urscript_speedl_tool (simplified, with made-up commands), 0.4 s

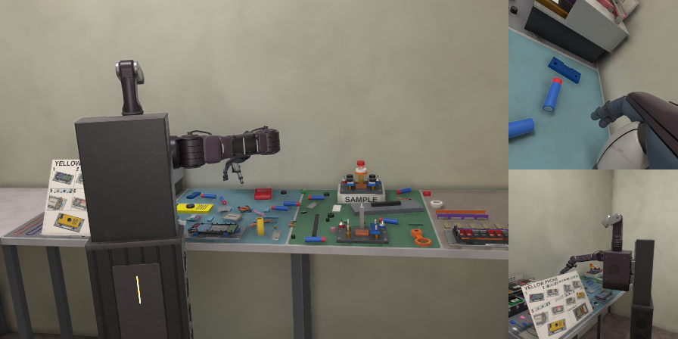R -118 592 2057, 0 100 -1, -74 1 67, 81, tips 12 -8 104, 20 86 105, 5 86 105, -8 34 55, -18 33 50. Base. Camera 669, -1 26 97, 100 5 0

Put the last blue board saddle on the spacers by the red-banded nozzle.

speedl(in_tool([0.031, 0.070, 0.009, 0.00, 0.00, -0.13]), a=5)
rq_move(61)
set_thumb([0.000, 0.033, -0.001])
set_index([0.000, -0.032, 0.000])
set_middle([0.000, -0.030, 0.000])
set_ring([0.000, 0.000, 0.000])
set_little([0.000, 0.000, 0.000])
set_base([0.000, 0.000, -0.002])
